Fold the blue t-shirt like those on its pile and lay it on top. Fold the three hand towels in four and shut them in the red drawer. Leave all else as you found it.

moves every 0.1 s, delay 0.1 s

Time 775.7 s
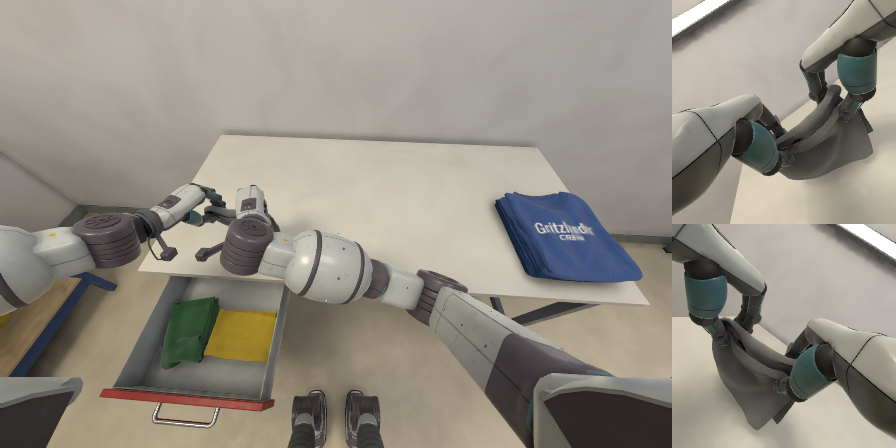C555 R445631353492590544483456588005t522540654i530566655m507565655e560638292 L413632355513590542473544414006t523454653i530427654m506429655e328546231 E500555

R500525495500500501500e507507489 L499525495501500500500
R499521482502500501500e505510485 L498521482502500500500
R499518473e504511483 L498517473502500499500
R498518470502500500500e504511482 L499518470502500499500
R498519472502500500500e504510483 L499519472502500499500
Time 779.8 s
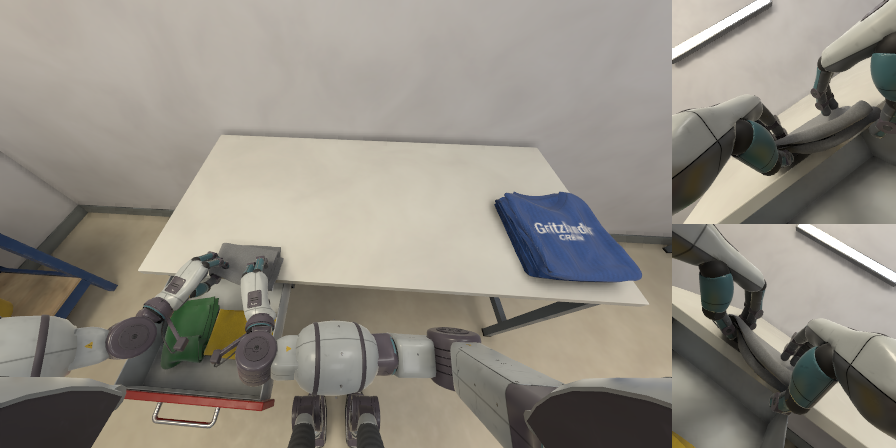C555 R444668315489582556485443581064t521516653i530600654m506601654e569652263 L410665322517582555475557422006t523454653i530427654m506428655e329553230 E500555

hold
hold
hold
R500494498499500500500t500503500i500497500m500497500
R500487495497500500500t500507500i500493500m500493500e497500503
R501481493495500499500t500510500i500490500m500490500e496499504
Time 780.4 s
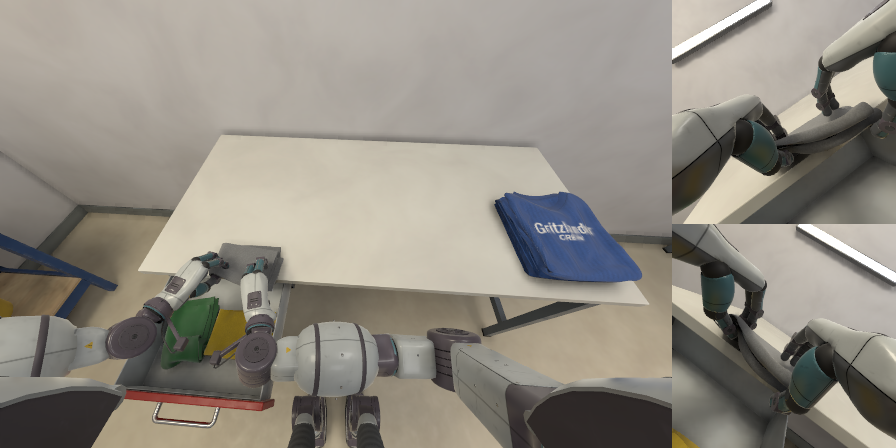C555 R444667314489582556485443581063t521516653i530600654m506600654e569652263 L410666322517582555475557422006t523454653i530427654m506428655e329553230 E500555

R503478495494500498500t500511500i500490500m500489500
R505478500491502498500t501507499i500496499m500498499
R507481504488504498500t500498500i500501500m501500500
R509483509487505498500t500499500i500499500m500498500
R512485513487505498500i500500501m500500501e489499506
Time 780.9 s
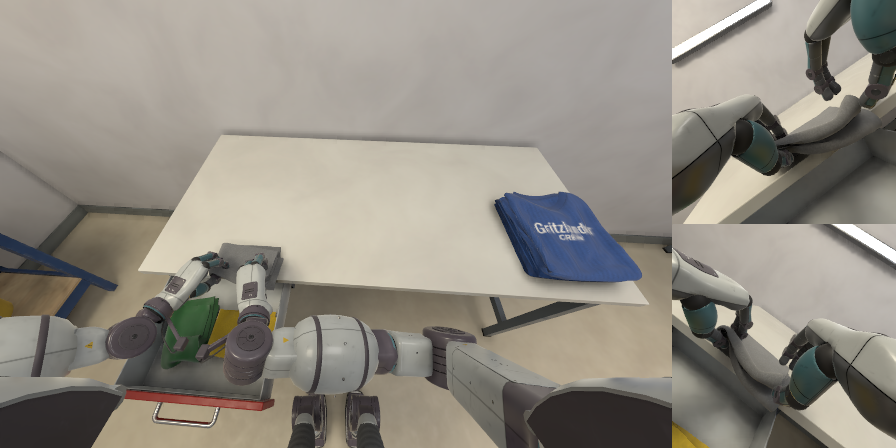C555 R446657313492590543486456589042t522527653i530589654m506591654e566653263 L410666322517582555475557422006t523454653i530427654m506428655e329553230 E500555

R513489515487505498500t501514498i499492499m500496499e490498508
R512493516486505498500t500501500i499500500m500499500e489499507
R511497516486505499500t500501500i500499500e488499505
R509501517486505499500t500509498i500493499m500496499
R508505519486505499500t500499500i501500500m500499500
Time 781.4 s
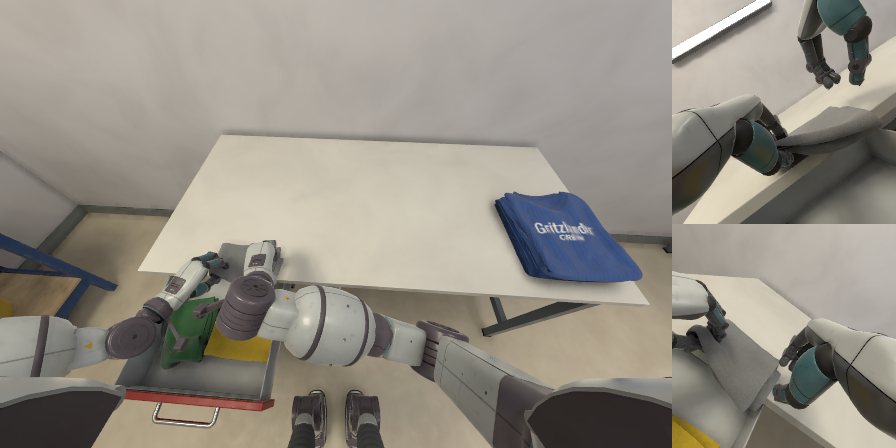C555 R453652319498598519493481598037t522530653i529587654m506588654e560652266 L410665322517582555475557422006t523454653i530427654m506428655e329553230 E500555

R508507519487504499500t500503500i500498500m500498500
R506508517490503499500t499493502i500504501m500502501
R504507512493503500500t500496501
R502504506496502500500
R501501502i500501500
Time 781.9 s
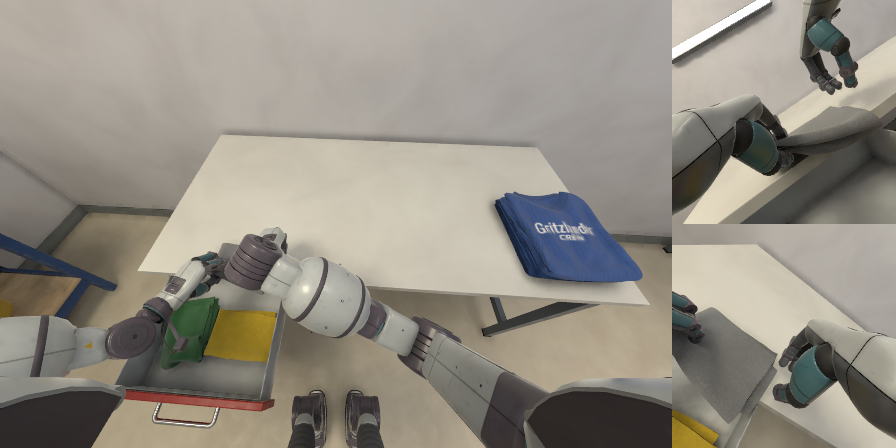C555 R457656327499600498500502600035t521531653i530586654m506587654e555652267 L410665322517582555475557422006t523454653i530427654m506428655e329553230 E500555

hold
hold
R502499500502497500500
R504499500505494501500
R507499500507490502500e529497502
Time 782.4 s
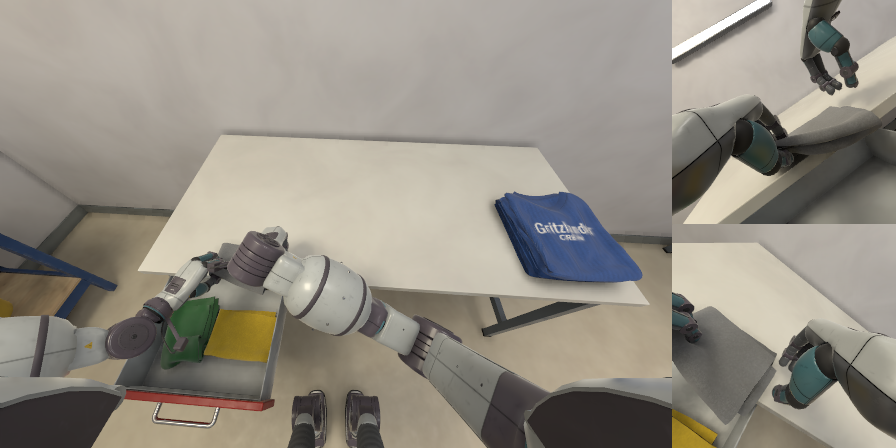C555 R457656328500600499498501600037t521530653i530586654m506587654e556651268 L410665322517582555475557422006t523454653i530427654m506428655e329553230 E500555

R509498500509488503500e537496502
R510498500510487503500
R510499500510487503500
R509498501510487504500
R509499500509486504500
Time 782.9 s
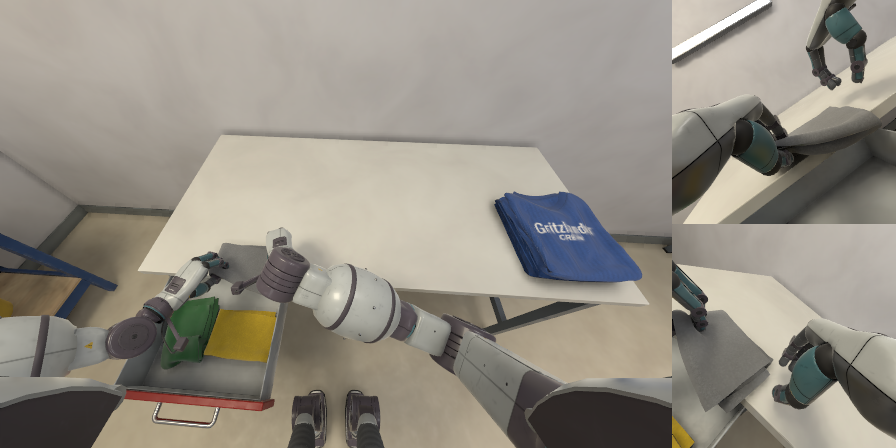C555 R462655328494599515476484596037t522529653i530587654m506587654e573650268 L410665322517582555475557422006t523454653i530427654m506428655e329553230 E500555

R509500500509486504500
R510500501510487504500e542487499 Li499522491
R510500501510487504500
R509501501509487504500
R509502501508487506500
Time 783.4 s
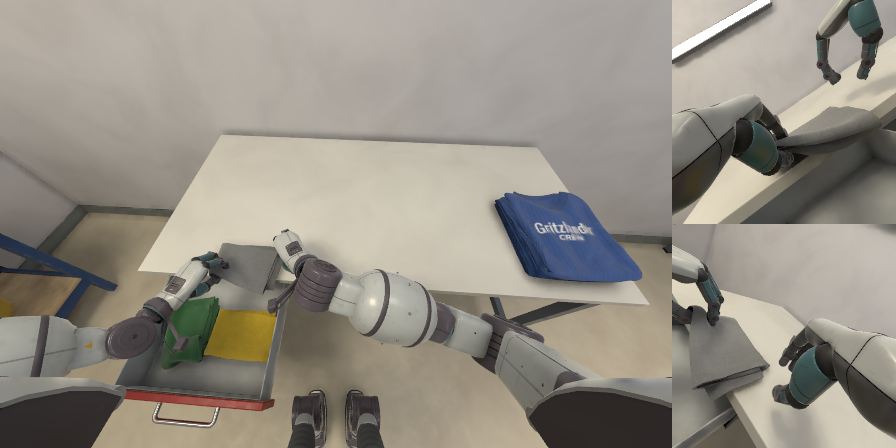C555 R466654329483594530454465582037t522529653i530587654m506587654e595644267 L410665322517582555475557422006t523454653i530427654m506428655e329553230 E500555

R509502501508487508500
R510502502507487509500
R510502502506487509500
R509503503507487509500
R509504503507486510500
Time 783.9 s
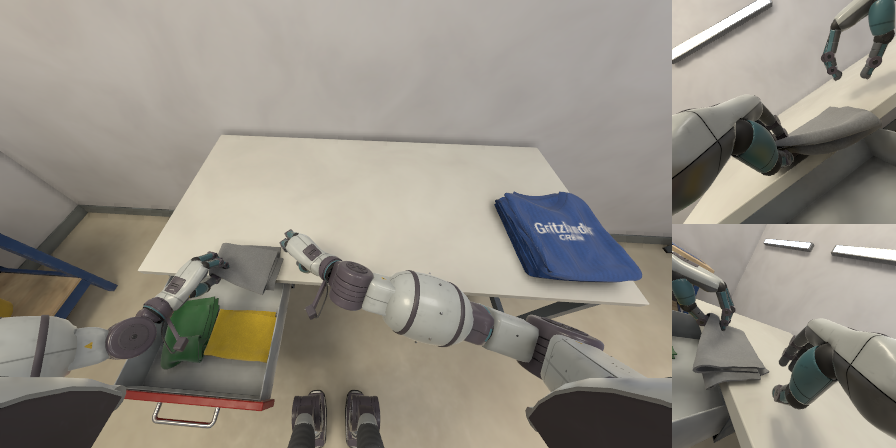C555 R470655330463585536443448563037t522529653i530587654m506587654e615635264 L410665322517582555475557422006t523454653i530427654m506428655e329553230 E500555

R509505503506486510500
R509504503506487509500
R509505503507487509500
R509505504507487509500
R508506504506487509500
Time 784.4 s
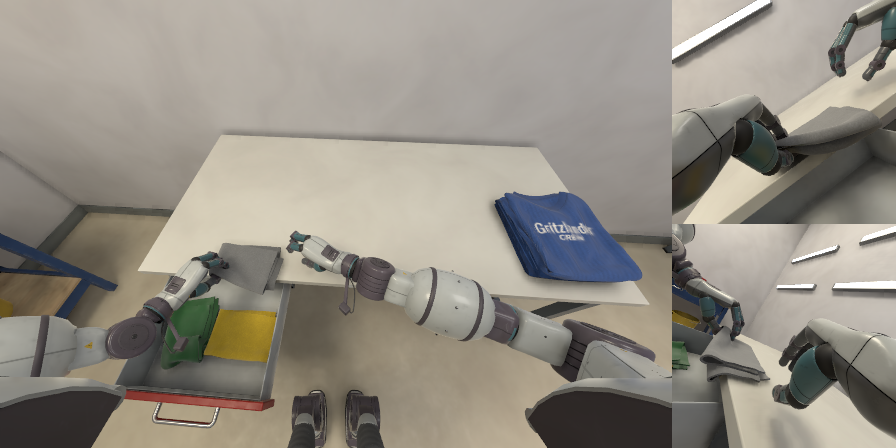C555 R474656331441573535439431540037t522529653i530587654m506587654e627628260 L410665322517582555475557422006t523454653i530427654m506428655e329553230 E500555

R507506504506488508500
R506505504505490507500
R504503503504492505500
R502502501502496503500
hold
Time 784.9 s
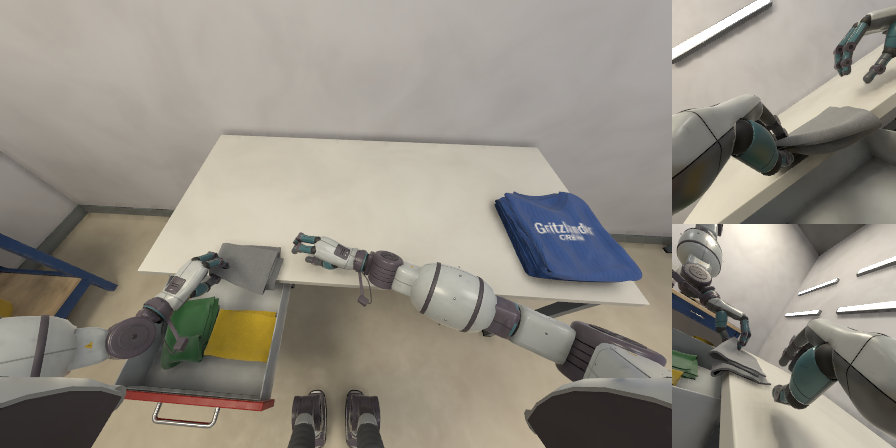C555 R476658333427562529442421522037t522529653i530587654m506587654e628627259 L410665322517582555475557422006t523454653i530427654m506428655e329553230 E500555

hold
hold
R498499500499499497500
R496497500498498493500
R494496501497498491500 L500500500
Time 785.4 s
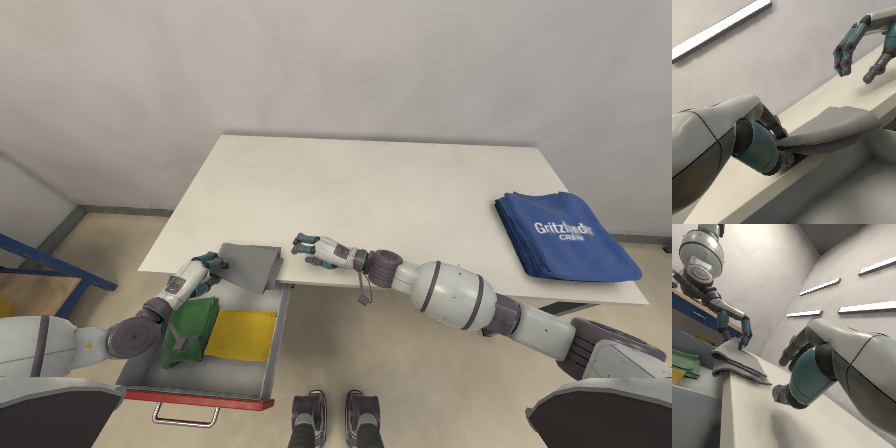C555 R475658333428564528440423522037t522529653i530587654m506587654e629626261 L410665322517582555475557422006t523454653i530427654m506428655e329553230 E500555

R493496500496498490500
R493496500496498489500
R494496500496498489500
R494497499496497488500
R493497499496497487500e491454552
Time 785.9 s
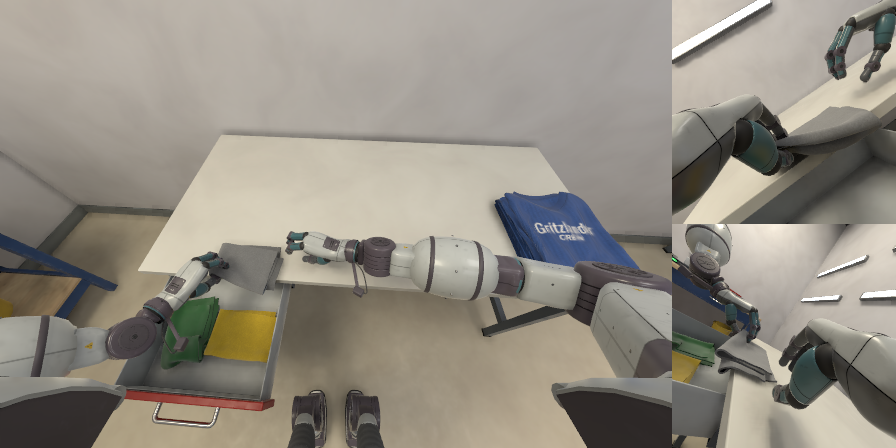C555 R472657332441578521426437525037t522529653i530587654m506587654e631608284 L410666322517582555475557422006t523454653i530427654m506428655e329553230 E500555

R492497500495497487500e486455550
R491498499495497486500e481454549
R490497499495497485500e475450550
R490497498495497485500
R490499497495497484500
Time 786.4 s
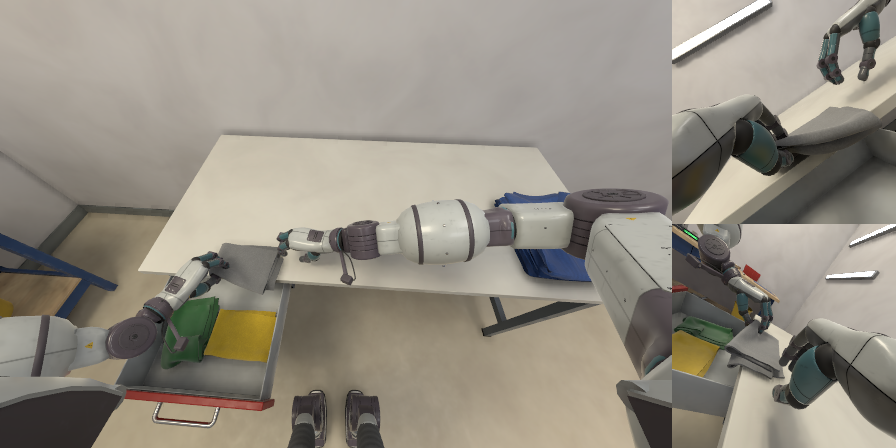C555 R469657331461591512412459525037t522529653i530587654m506587654e623585310 L410666322517582555475557422006t523454653i530427654m506428655e329553230 E500555

R490499498496497484500
R489500498496497484500
R489503497496498484500
R490504496496498484500e447451531
R490506496496498485500e443451527
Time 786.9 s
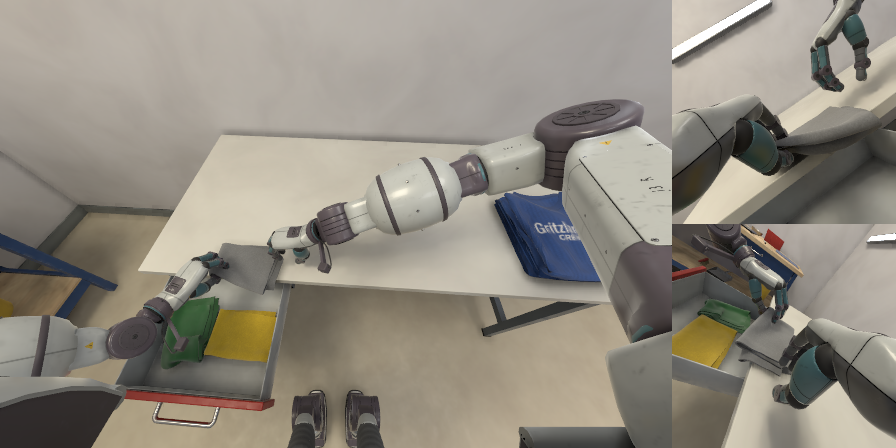C555 R465658329488599504403488523037t522529653i530587654m506587654e602560331 L410666322517582555475557422006t523454653i530427654m506428655e329553230 E500555

R489506496496497485500e440454522
R490506496496498486500e446464515
R493505498498499489500e460477509
R496503498499499493500e476489505
Re490497502
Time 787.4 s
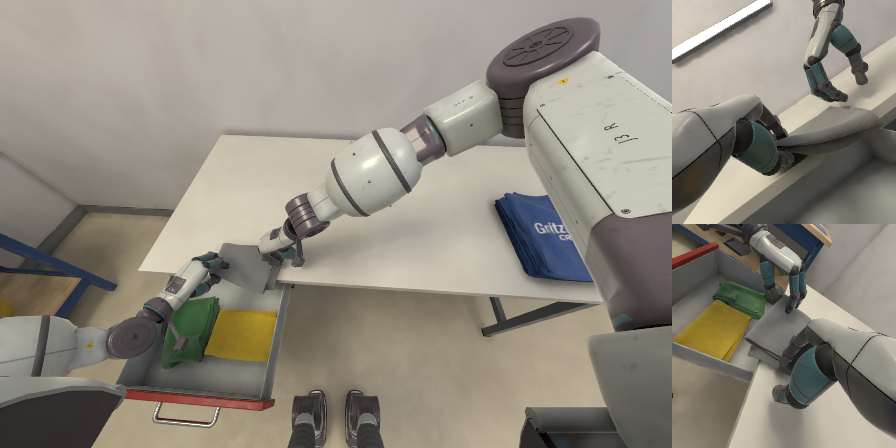C555 R462662327512599498403512520037t522529653i530587654m506587654e575540341 L411666322517582555475557422006t523454653i530427654m506428655e329553230 E500555

hold
hold
hold
R498504500e501508500
R497508500e503516499
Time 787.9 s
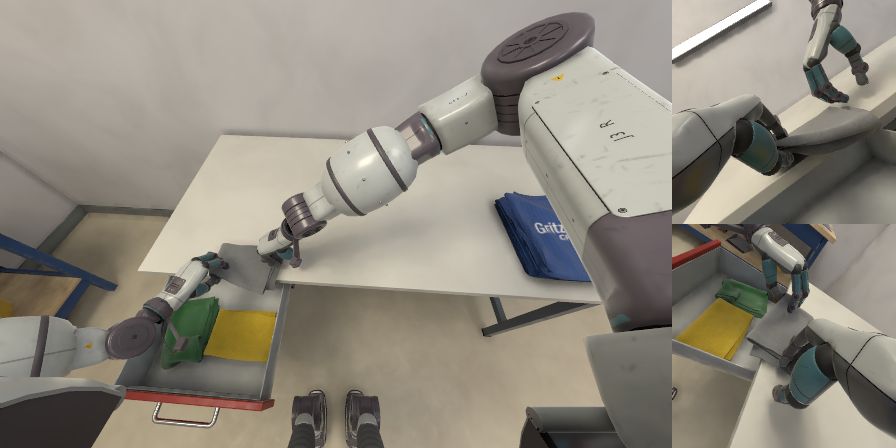C555 R461662327513599498403513519037t522529653i530587654m506587654e573539341 L410665322517582555475557422006t523454653i530427654m506428655e329553230 E500555

R498510500e505520499
R500509501500500500500e505518498
R500509500e503515499
R500508500
R500506500
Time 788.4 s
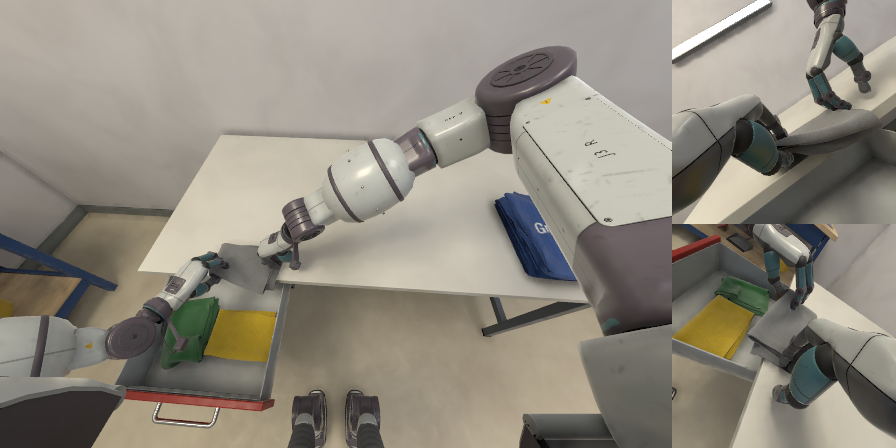C555 R460666327513599498403514519037t522529653i530586654m506587654e574547340 L410665322517582555475557422006t523454653i530427654m506428655e329553230 E500555

hold
hold
hold
R501502502i500501500
R500502504
R500502507
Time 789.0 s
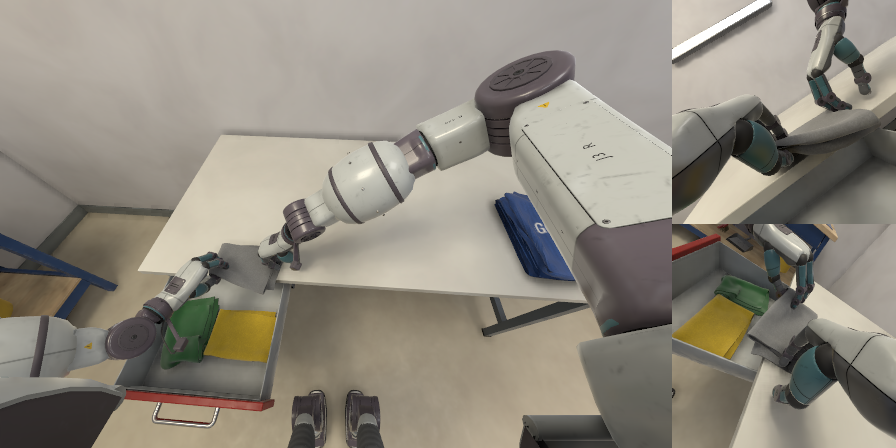C555 R460667328513599498403513519036t522529653i530586654m506586654e575549340 L410665322517582555475557422006t523454653i530427654m506428655e329553230 E500555

R500502509i500502501m499501501
R500502510
R500502510
R500502510e498499500
R500502510m500501500e501503499
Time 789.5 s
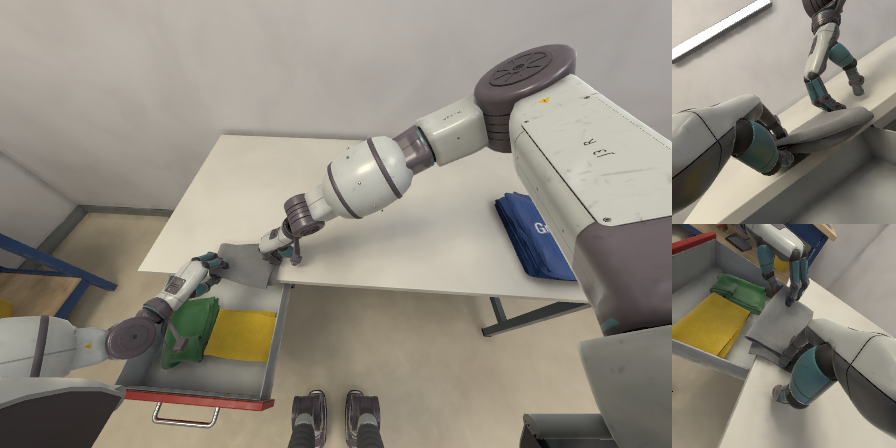C555 R460667332513599498403513519037t522529653i530587655m505587655e574547341 L410665322517582555475557422006t523454653i530427654m506428655e329553230 E500555

R500502510e503506499
R501502510e503506499
R501502508e501504500
R500502507e499501500
hold
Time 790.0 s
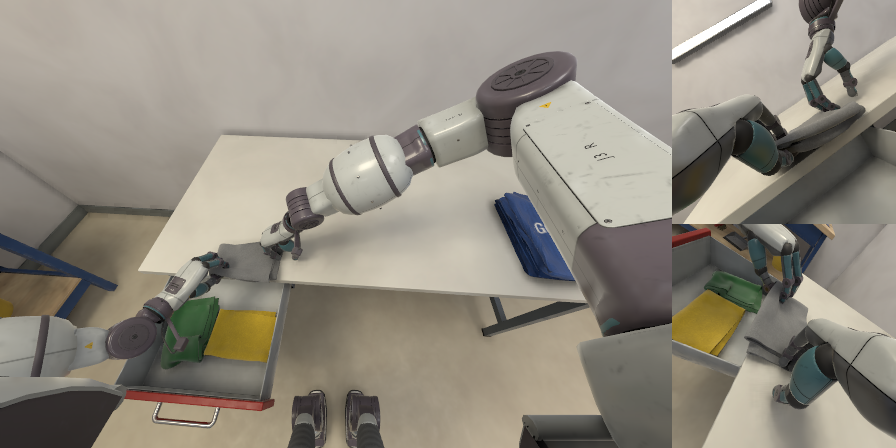C555 R460667336513599498403513519037t522529653i530587655m506587654e575549340 L410665322517582555475557422006t523454653i530427654m506428655e329553230 E500555

hold
hold
hold
R502497500
R503493500m501501500
R504488500500501500500i500501499
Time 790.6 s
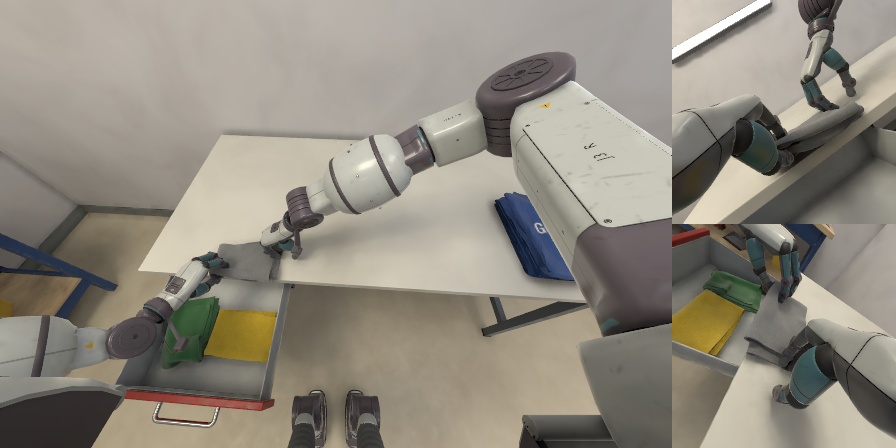C555 R460667337513599498403513519037t522529653i530587655m505587655e575548340 L410666322517582555475557422006t523454653i530427654m506428655e329553230 E500555

R505486500500503501500i500500499m501500500
R507485499501507502500i500499500m500499500
R508488497501511503500
R508489496502512504500
R508490495502512505500
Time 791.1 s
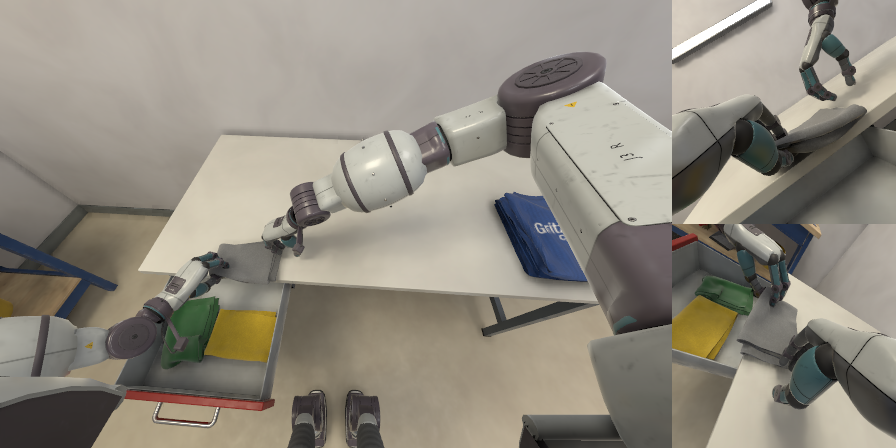C555 R463660336510599498405510529037t522529653i530587655m506587654e584549338 L410666322517582555475557422006t523454653i530427654m506428655e329553230 E500555

R509491494502512505500
R509494493502512504500e523521489
R507496494502510503500e516517491
R504498495501507503500e512513493
R502499497e506508496
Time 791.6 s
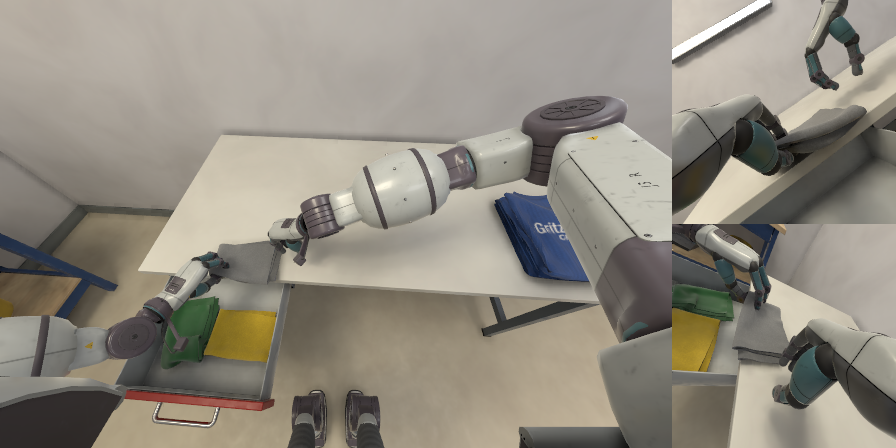C555 R467655334501600500413501549037t522529653i530587655m506587654e597560333 L410665322517582555475557422006t523454653i530427654m506428655e329553230 E500555

R501501499500501500500e502503499
R500500501
hold
hold
hold
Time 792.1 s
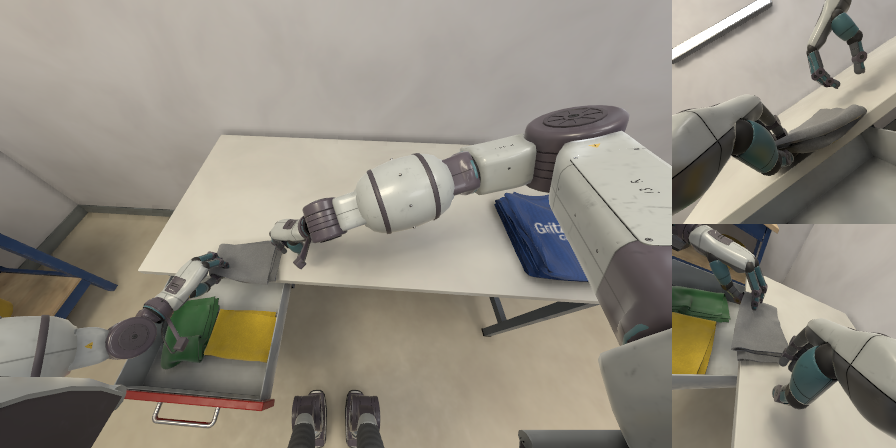C555 R468655333500600500414500552037t522529653i530587655m506587654e599562332 L410666322517582555475557422006t523454653i530427654m506428655e329553230 E500555

R499499497502503502500t500496500i500503500m500503500
R498497493503506503500t500493500i500507500m500507500
R497496489505509505500t500490500i500510500m500510500
R495495488507511506500t500489500i500511500m500511500
R493497486507512507500
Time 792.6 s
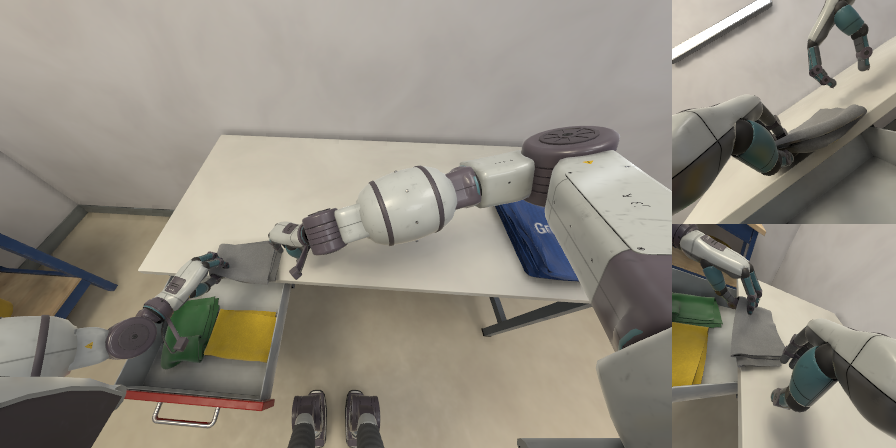C555 R466653330495600506420492560053t521521653i530595655m506595655e601569329 L410666322517582555475557422006t523454653i530427654m506428655e329553230 E500555

R492497486507513507500t500496500e496537489
R491499486508513507500e492537489
R490499487508513507500e488539488
R490500487508513507500e485539487
R489502487508512507500e482538488
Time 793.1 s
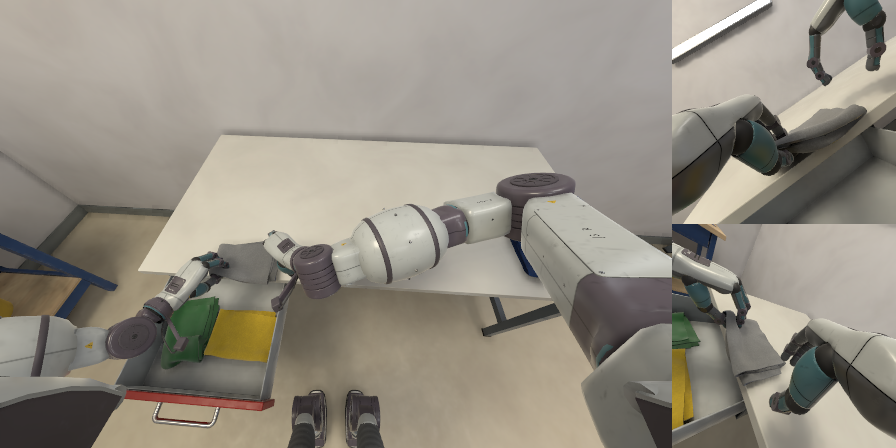C555 R461652324485597521439474575065t521515653i530601655m506601655e598589323 L410666322517582555475557422006t523454653i530427654m506428655e329553230 E500555

R487503487509512506500e476538488
R486504486510512505500e470538488
R483506486511512504500e464537487
R481509486511512504500e459537486
R480511486511512504500
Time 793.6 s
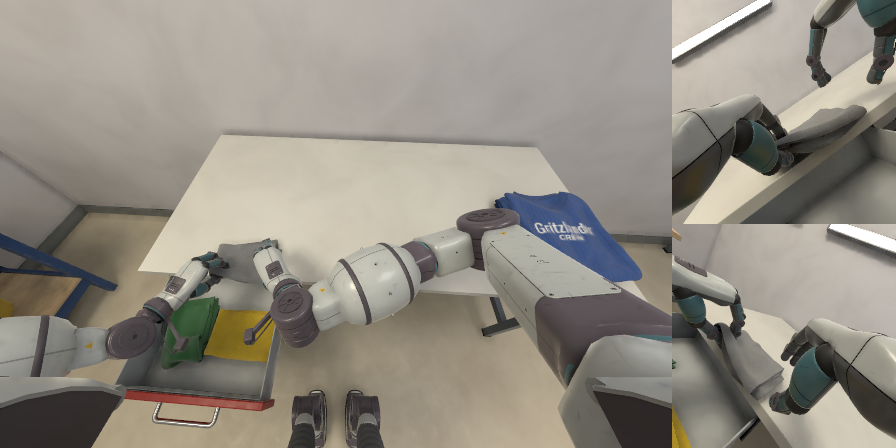C555 R454653318481590540460456580065t521515653i530601655m506601655e585608316 L410665322517582555475557422006t523454653i530427654m506428655e329553230 E500555

R480513487510512504500e462541474
R482514490511513504500e468544465
R486516493510512504500e474542461
R490520497508508502500e485534464
R493522502506505501500e494527468
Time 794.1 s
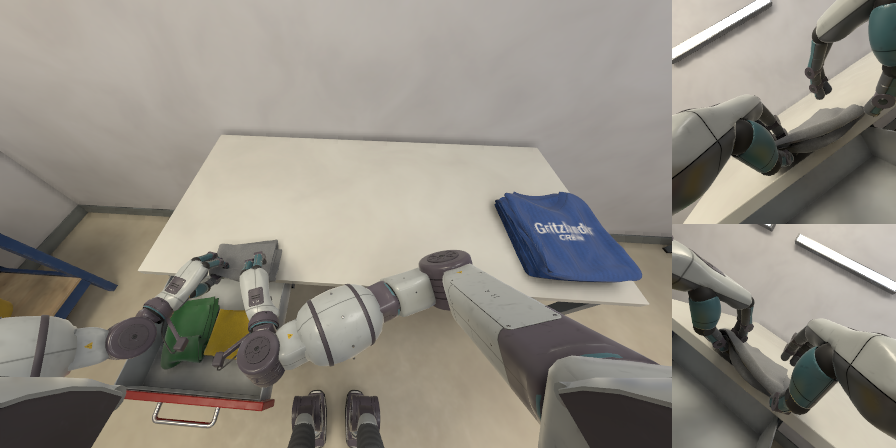C555 R445660314486580559482439578065t521515653i530601655m506601655e568630302 L410666322517582555475557422006t523454653i530427654m506428655e329553230 E500555

R496520505504503501500e500521471
R499517505502502500500e504517475
R500510504e503510485
hold
R500500500
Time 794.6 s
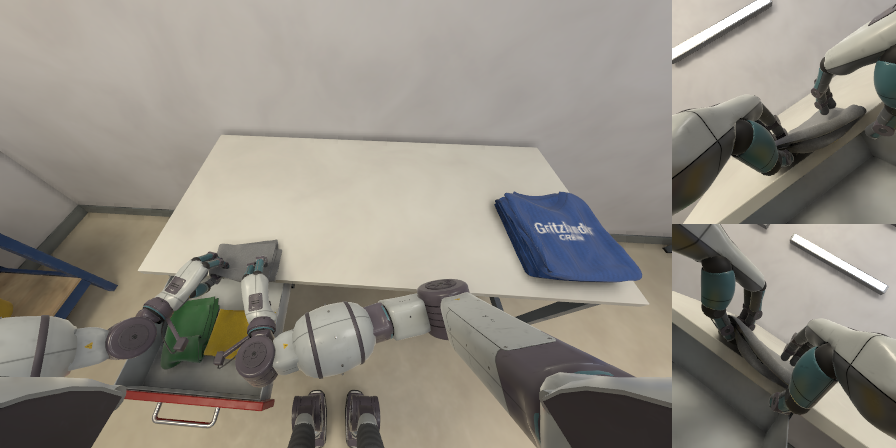C555 R444668316488577563486436575065t521515653i530601655m506601655e567640288 L410665322517582555475557422006t523454653i530427654m506428655e329553230 E500555

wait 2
R500503502
R500506504
R500507504
R500507502
R500508501
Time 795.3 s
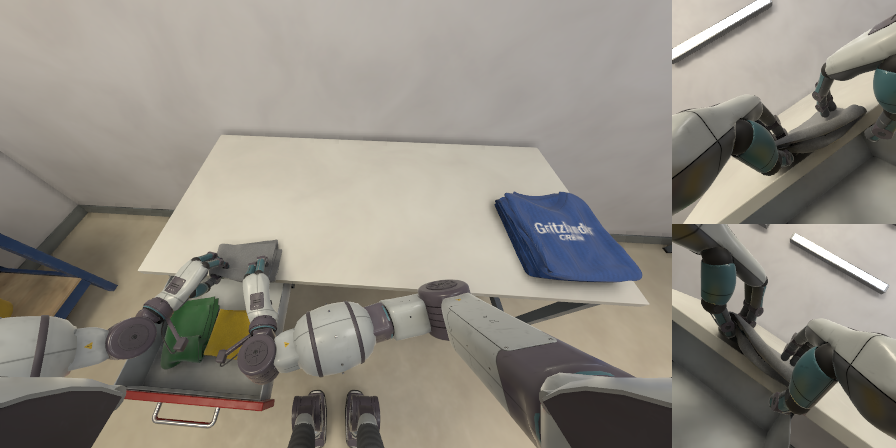C555 R444670317488577563486436575065t521515653i530601655m506601655e567640287 L410665322517582555475557422006t523454653i530427654m506428655e329553230 E500555

R500508500
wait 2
Ri500499500m499499500
hold
Rt500503500i500498500m500498500
R500500500t500505500i500495500m500495500
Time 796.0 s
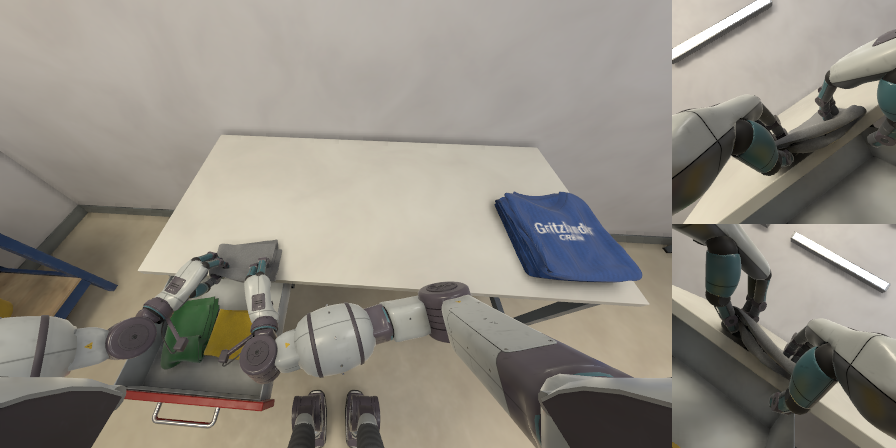C555 R444673318488576563486436575065t521516653i530601655m505601655e567641286 L410665322517582555475557422006t523454653i530427654m506428655e329553230 E500555

R500499499t500505500m500495500
R499498499t500504500i500495500m500495500
R499498499t500504500i500494500m500495500
R499498499i500494500m500495500
R499499498t500503500i500494500m500495500
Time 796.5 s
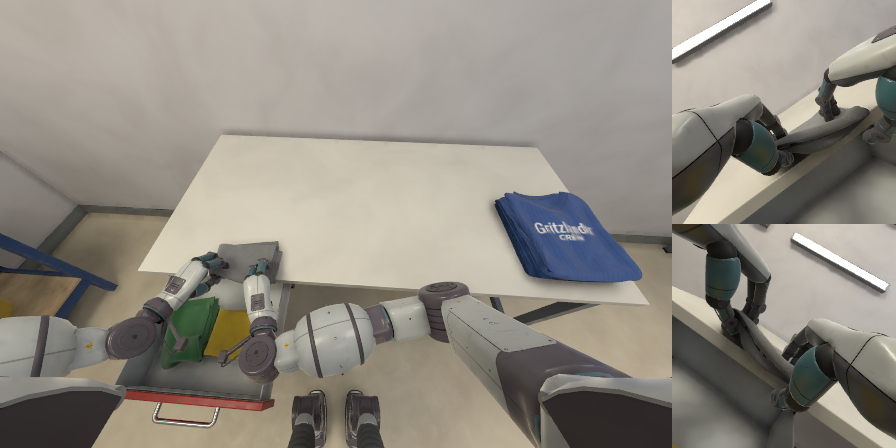C555 R444672317488576563486436575052t522522653i530595655m506595655e567641286 L410665322517582555475557422006t523454653i530427654m506428655e329553230 E500555

R499499498t500504500i500494500m500495500e499498503
R500498499i500493500m500495500
R499498499t500504500i500493500m500494500
R499499498t500504500i500492499m500494500
R499498499t500504500i500492499m500494500
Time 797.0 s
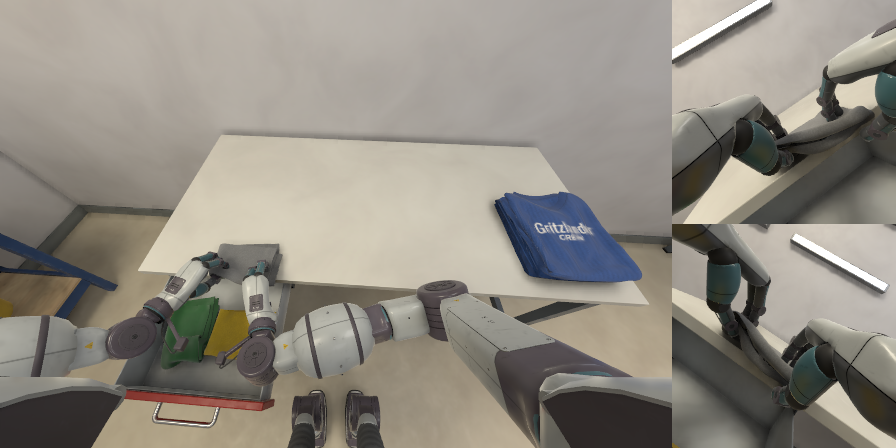C555 R443671316488577563486436575040t522527653i530587655m506588655e566641287 L410666322517582555475557422006t523454653i530427654m506428655e329553230 E500555

R500498499t500504500i500492499m500494499
R500499499t500504500m500494500
R499499499t500505500i500494500m500494500
R499498499t499505500i500494500m500495500
R499498498t499505500i500494500m500494500
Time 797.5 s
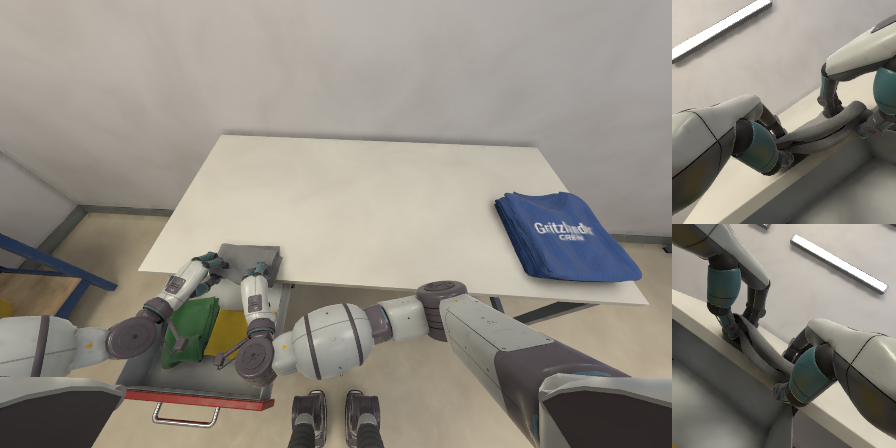C555 R443670316488576563486436575026t522533653i530579655m506580655e566641287 L410666322517582555475557422006t523454653i530427654m506428655e329553230 E500555

R499498498t500505499i500493499m500494499
R499498499t500506499i500492499m500493499
R500498501t500506500i500492499m500493499
R500498502i500493499
R500497502t500500499i500499499m500494499
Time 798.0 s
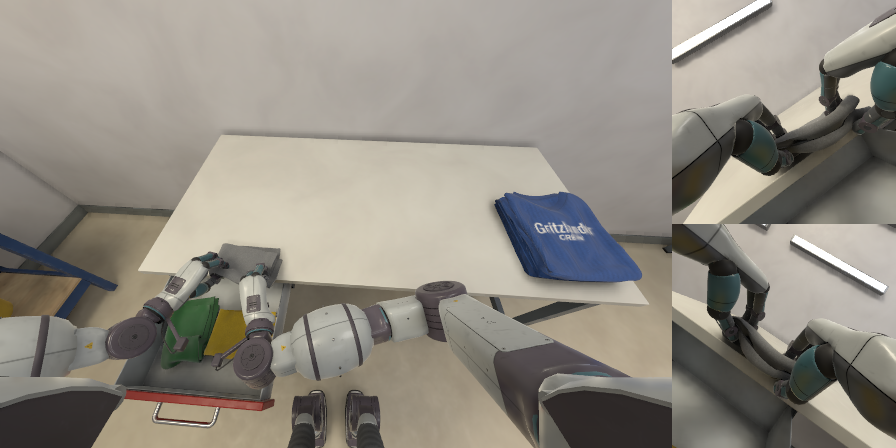C555 R443668316488576563486436575015t522537654i530572655m505573655e566641287 L410666322517582555475557422006t523454653i530427654m506428655e329553230 E500555

R499497502t500500499m500494499
Rm500494499
R500500501m500494500
Rm501494500
Rm501493499
Rt500515497i500492498m501495497
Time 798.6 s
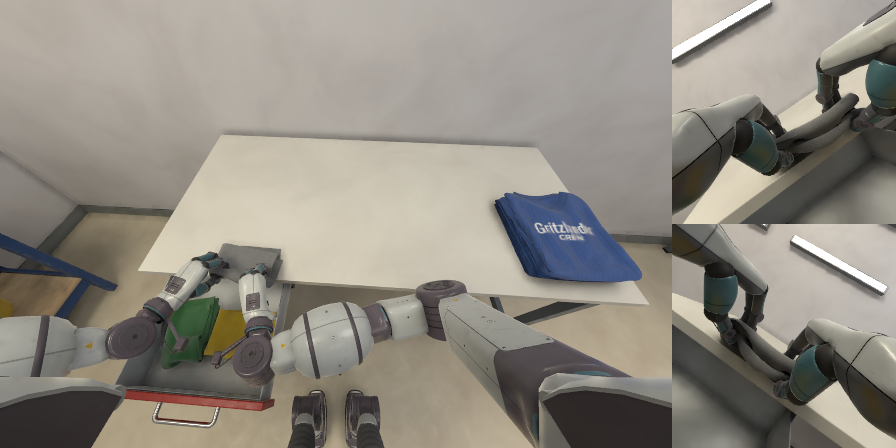C555 R442667316488577563486436575014t522535654i530572655m505566656e566641287 L410666322517582555475557422006t523454653i530427654m506428655e329553230 E500555

Rt502529491i499483494m501491494
Rt503539485i499477490m501488492
Rm501486493
hold
hold
